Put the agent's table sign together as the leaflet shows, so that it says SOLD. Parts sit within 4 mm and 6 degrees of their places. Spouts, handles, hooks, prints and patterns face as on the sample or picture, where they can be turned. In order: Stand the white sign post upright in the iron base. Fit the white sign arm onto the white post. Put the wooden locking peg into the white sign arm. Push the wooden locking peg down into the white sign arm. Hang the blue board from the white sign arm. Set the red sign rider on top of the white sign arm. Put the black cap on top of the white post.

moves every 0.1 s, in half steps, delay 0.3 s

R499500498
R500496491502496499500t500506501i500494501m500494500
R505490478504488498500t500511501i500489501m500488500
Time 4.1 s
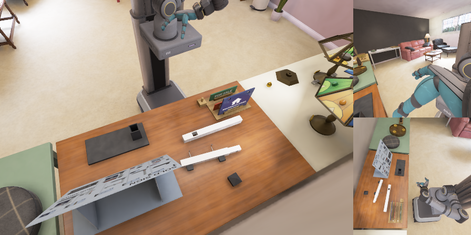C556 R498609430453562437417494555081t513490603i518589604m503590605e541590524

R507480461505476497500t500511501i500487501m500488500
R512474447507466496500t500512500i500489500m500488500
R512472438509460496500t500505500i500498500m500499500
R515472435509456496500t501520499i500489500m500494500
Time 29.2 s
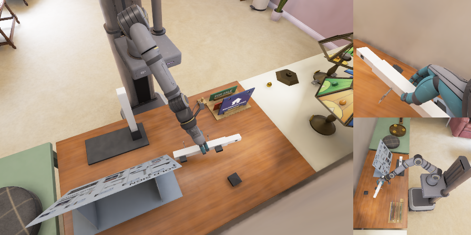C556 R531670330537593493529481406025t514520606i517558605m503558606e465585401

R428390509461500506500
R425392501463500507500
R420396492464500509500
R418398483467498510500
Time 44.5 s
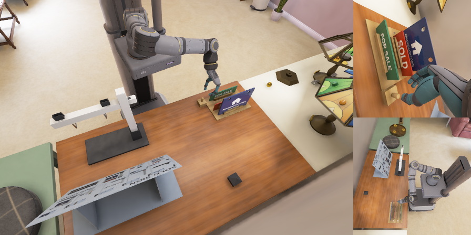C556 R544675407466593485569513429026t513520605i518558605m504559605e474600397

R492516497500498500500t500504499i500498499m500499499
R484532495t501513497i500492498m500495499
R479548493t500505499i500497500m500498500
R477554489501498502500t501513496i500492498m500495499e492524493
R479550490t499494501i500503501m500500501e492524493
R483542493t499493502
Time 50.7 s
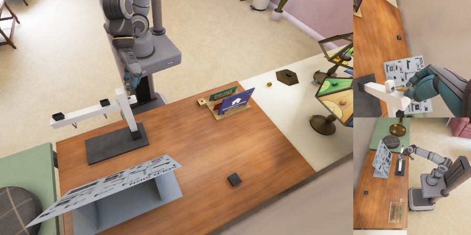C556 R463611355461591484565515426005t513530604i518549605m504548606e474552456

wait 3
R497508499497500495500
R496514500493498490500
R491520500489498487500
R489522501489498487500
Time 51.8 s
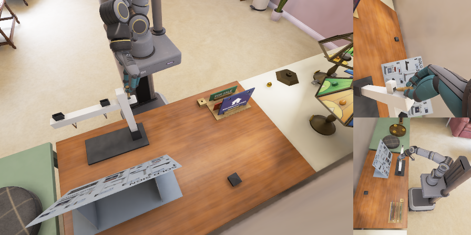C556 R461615355467592478567506426005t513530604i518549605m504548605e471551457

R499512498
hold
R499506498500500500500t501510497i499495498
Rt501511497i499494498
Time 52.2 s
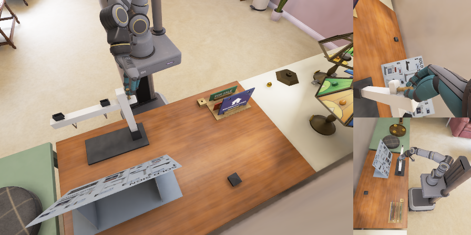C556 R461618355469592478567505426005t512530604i518548605m504548605e469550457

Rm500495498
hold
hold
Rt501511496
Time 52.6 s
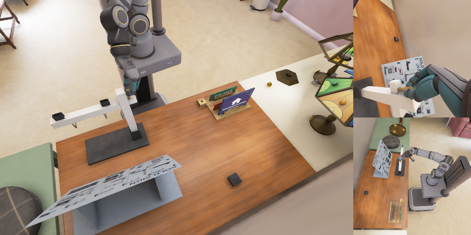C556 R461619355469592477567504426005t512531605i518548605m504548605e468550457

Rt500507498i500496499m500497499
Rt500501500i500499500m500499500
Rt500499500i500501500m500501500
Rt500498500i500502500m500502500
Rt500498500i500502500m500502500
Rt500498500i500503500m500503500
Rt500494500i500505500m500505500
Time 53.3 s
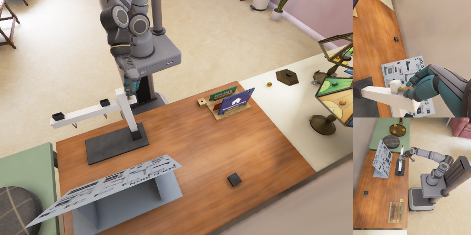C556 R461619355469592477567505426008t512529605i518550606m503549606e468550457

Ri500503500
Rt500494500
hold
Rt500498500
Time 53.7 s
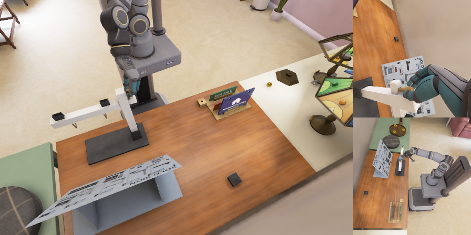C556 R461619355469592478567505426015t513526605i518554606m503553606e468550457

Rt500501500
R502490499
R502468499
R500456500499502494500t500501500
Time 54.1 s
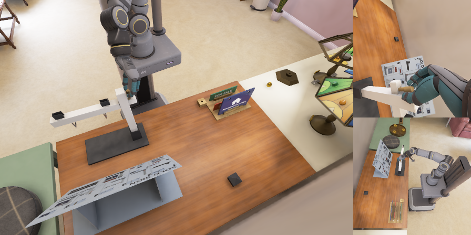C556 R461619355469592478567505426020t513522605i518554606m503555606e468550457

R497466504496504484500
R495482507496508473500
R493496508493508468500
R493500508493510463500
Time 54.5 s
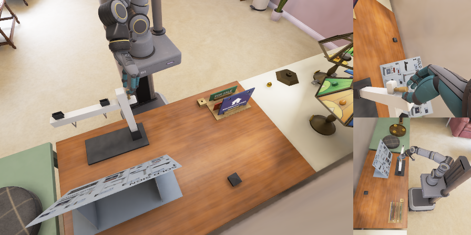C556 R461613355472593477566502425018t513524605i518554606m503555606e470551459

R492502511493510463500
R494502510495508467500
R495502507496506473500
R496502504497504479500
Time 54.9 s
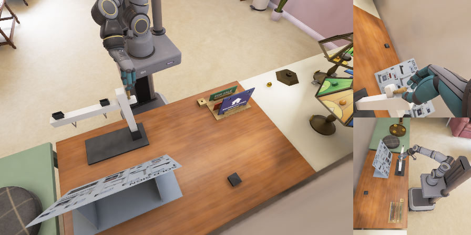C556 R461613357490596474561486422018t513524605i518554606m503555606e468550460

R496502502
hold
hold
hold
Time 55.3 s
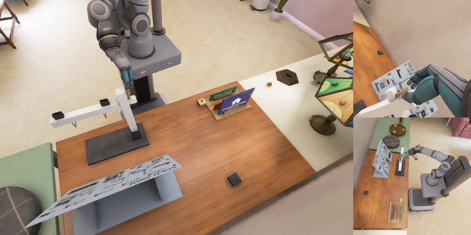C556 R460613358502596472556476420018t513524605i518554606m503555606e467550461

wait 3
R503508501500504500500
R503518501500508500500
R503522501
R500522500
R496522497
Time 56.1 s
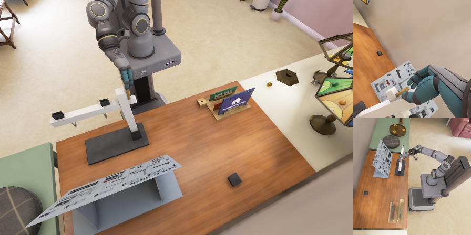C556 R460614359502596472555475420018t513524605i518554606m503555606e467550461

R496524497
R496524497m500499500
R496522497
R496516497
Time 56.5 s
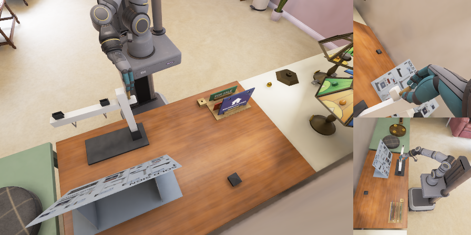C556 R461617359502596472553475419018t513524605i518554606m503555606e467550461

hold
R499506498m501500500
hold
hold
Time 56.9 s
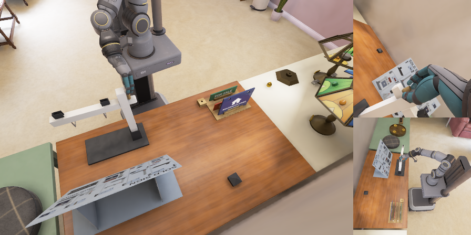C556 R460620359502596472553475419018t513524605i518554606m503555605e465550459

R502508499
R502512499
R500516500
R499520498m499499500
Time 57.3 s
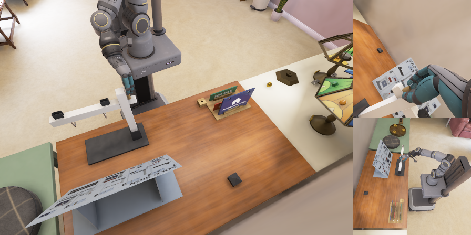C556 R460621359502596472553475419018t513524605i518554606m504555605e464550459

R499520498
hold
Rm500500503
hold
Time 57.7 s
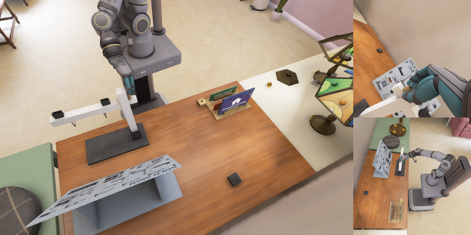C556 R460621359502596471553474419018t513524605i518554606m504555604e464549459

Rm500500504
Rm500500504
R496512497t500497500i500503500m500503504
R499494498t500496500i500504500m500504504e513502503
R503466501m500505504e529506513
R516430505e547510528
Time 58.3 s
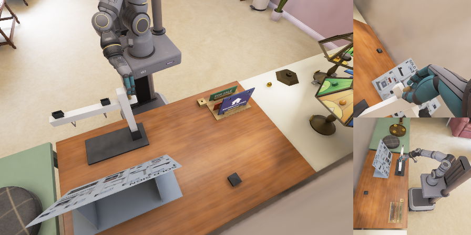C556 R460621359502595470553474419019t513524605i518555606m503556604e464549459

R532408511504500498500m500501499e553514536
R554448515509498487500m500499498e535510525
R572508516517498476500m500499498
R580562512523496466500
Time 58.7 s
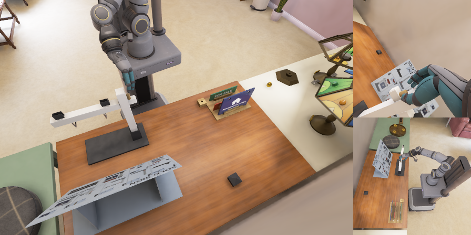C556 R462614359502596472553475419027t513520605i518558606m503560608e468550461

R579590510526496463500
R581600511527496460500
R584598512527496460500
R589592514528496462500
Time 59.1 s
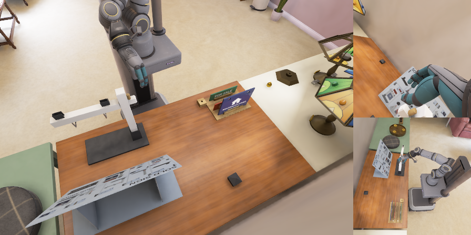C556 R474615362516597481550476417026t513520605i518558606m503559606e471551463

R595588516528496462500
R602582517528496462500e403526394
R607578518531496463500e407544383
R610572519531498463500
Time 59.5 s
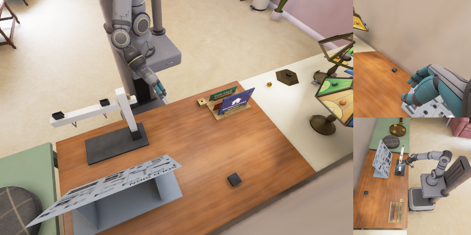C556 R490632365539592498547478414026t513520605i518558606m503559606e457549452

R612570523531498463500
R611572526531498464500
R610572528531498464500
R611572530531498464500
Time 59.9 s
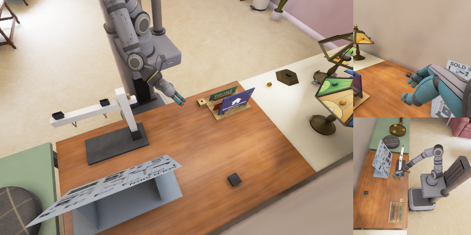C556 R509645369558580514544483412026t513520605i518558606m503559606e441556433

R609572531530500465500e523610397
R605570533530500465500e532616411
R596566533527500469500e537616426
R580556527522500473500
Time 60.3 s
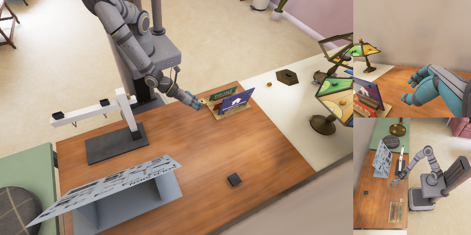C556 R532658375575559530543492410026t513520605i518558606m503559606e439576408

R561542519517500480500
R535524512510502488500
hold
hold
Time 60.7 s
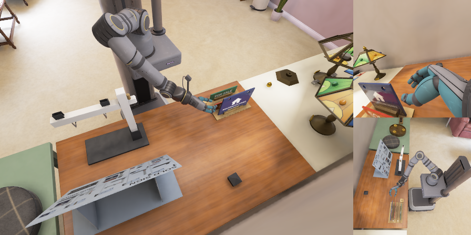C556 R546667380583542537542498409026t513520605i518558606m503559606e443591398

hold
R499500498
hold
hold
hold
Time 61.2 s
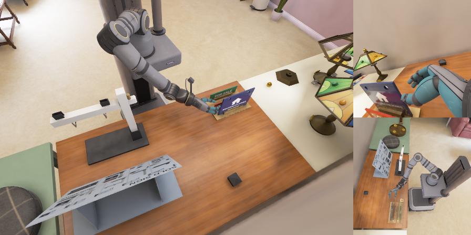C556 R549669381584538538541499409026t513520605i518558606m503559606e446596396

hold
R500498500
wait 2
R518506509502498499500t500504499i500497499m500498499
R536514518t501517495i499488497m500493498
R549520527503498501500t500505499i500497499m500498499
R554522527t501516495i499490497m500494498e545526491
R553522525t499494502i500504502m500500501
R549522523t500503500i500497500m500498500
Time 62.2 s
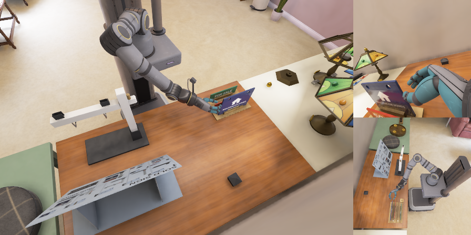C556 R553671383584537539542499409012t513529603i517552604m503555605e448597395

R545520523t499489503i501506502m500502501
R538516519t500493502
R526510512i500504501
hold
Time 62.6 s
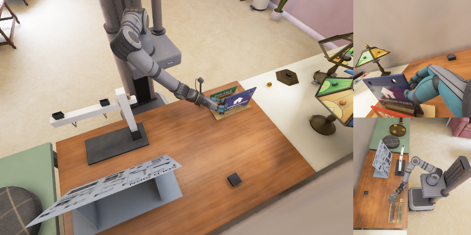C556 R562675387584537540543500410009t513530603i517551604m503554605e456602394

hold
hold
Rt500504500i500497500m500498501
Rt500506500i500494500m500496501
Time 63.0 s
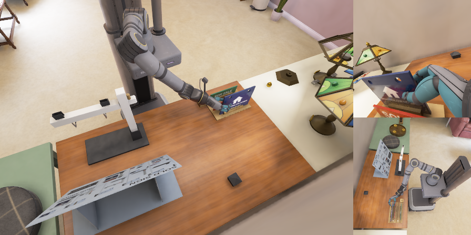C556 R566676389584537539542500409019t513523605i518555606m503555605e462604394

Rt500506500i500494500m500495500
Rt500506500i500494500m500494500
Rt500506500i500494500m500494500
Rt500506500i500494500m500494500
R500496500t500502499i500497499m500494499
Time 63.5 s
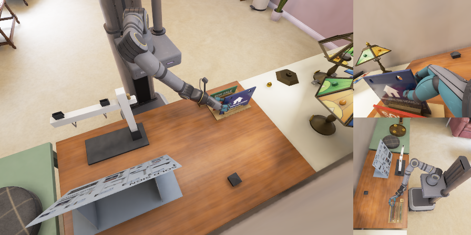C556 R566676389584537539542500409007t513529605i518549606m503550606e462604394

R500484500t501513495i499491496m500496497
R500470500t503525488i499485492m501493495
R498452501t505533482i498480489m501490494e487466506
R496438500
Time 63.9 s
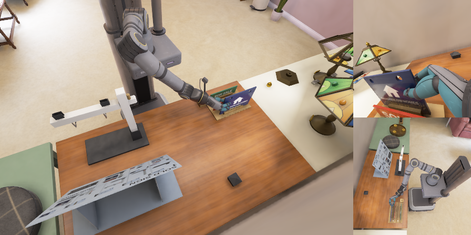C556 R566676389584538539542500409002t513531605i517545606m503546606e462603394

R484422499t504531483
R467414496501500497500
R431428496e423446520
R399452494502498495500e396466520
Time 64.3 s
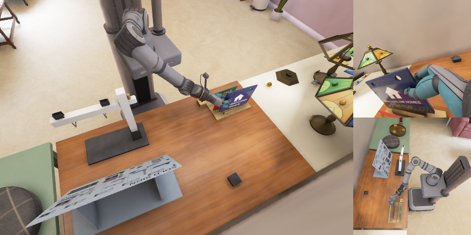C556 R566668389584538539542500409000t513533604i519545605m503546605e460598395

R375474495501498493500e378482524
R368486494503498492500e380490533
R366492495501498493500e384494541
R365498493501498493500
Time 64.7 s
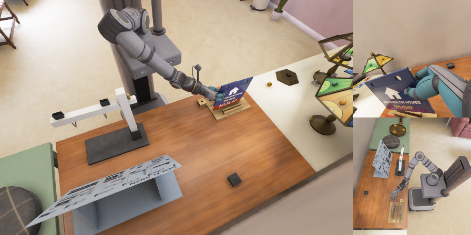C556 R553657389585536539542500409000t513533604i519545605m503546605e449588399

R363500494502498495500
R364500496504500494500
R363500498504502494500
R364500500502502495500
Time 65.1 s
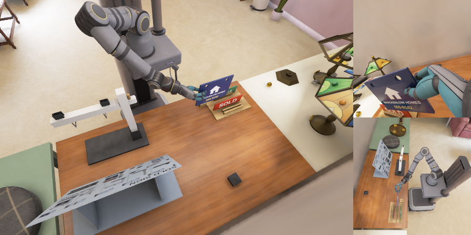C556 R527655387586532540543498410000t513533604i519545605m503546605e425585408

R364498500502504495500
R365498502502506495500
R363498503502508495500
R363496503502510495500
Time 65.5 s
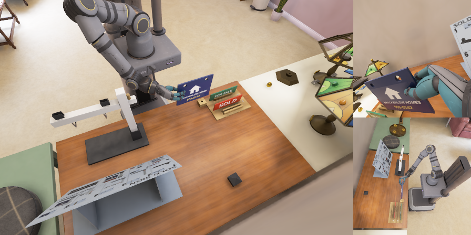C556 R507655387587530539541498409000t513533604i519545605m503546605e418580416

R362496506503510496500
R363496507503512496500
R363494507503514496500
R364494509502514495500
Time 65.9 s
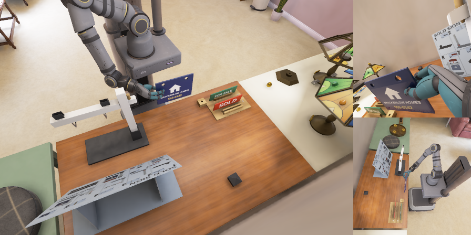C556 R480654388591527533535498406000t513533604i519545605m503546605e413575427

R368494509503514496500
R378494511501514497500
R400494509501514497500
R424496509501510497500
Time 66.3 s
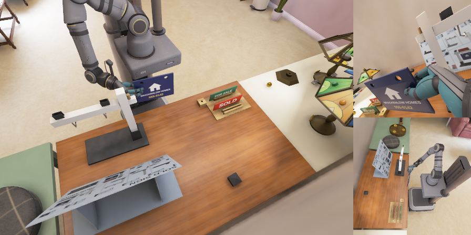C556 R460653389593525526527498404000t513533604i519545605m503546605e410574433

R455498504502506499500
hold
Rt505531483i497479489
hold
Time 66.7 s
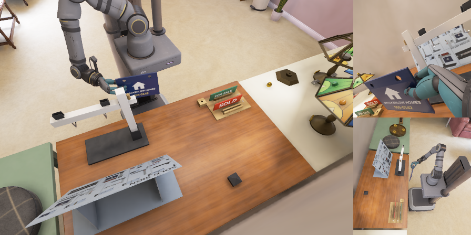C556 R442652391595524519520498402000t513533604i519545605m503546605e407574438

hold
hold
hold
R503500496
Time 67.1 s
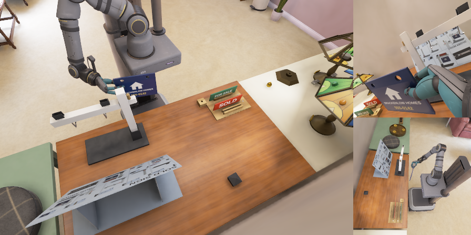C556 R442652391595524519520499402000t513533604i518545605m503546605e407574438

hold
hold
R502500499
hold
hold
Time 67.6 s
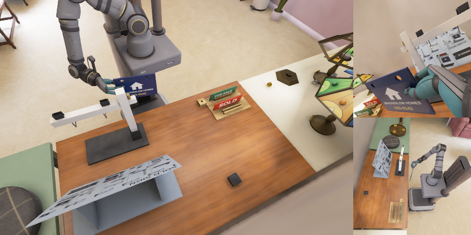C556 R442652390595524519520499402000t513533604i518545605m503546605e407574438

B500497500
B499487500
B497472500
B496459499
B496449499
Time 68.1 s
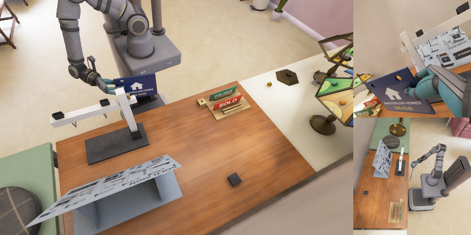C556 R441652390595524519520499402000t513533604i518545605m503546605e407574438

B495443500
B495440500
B495442499
B495448499
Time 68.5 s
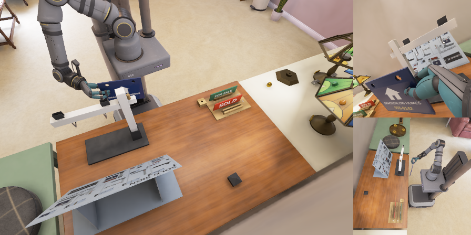C556 R424652382595524519519499402000t513533604i518545605m503546605e392575431

B496458500
B497470500
B499484500
hold
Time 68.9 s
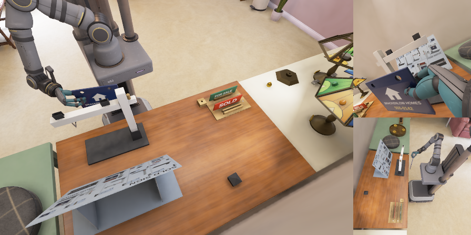C556 R401652372595523518519499402000t513533604i518545605m503546605e369574421

hold
hold
hold
hold
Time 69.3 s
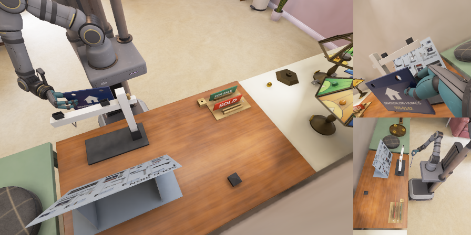C556 R396652370595524518519499402000t513533604i518545605m503546605e361574418

hold
R509498482499496503500
R518498460498492505500
R530498434496486511500
R538500419496484511500
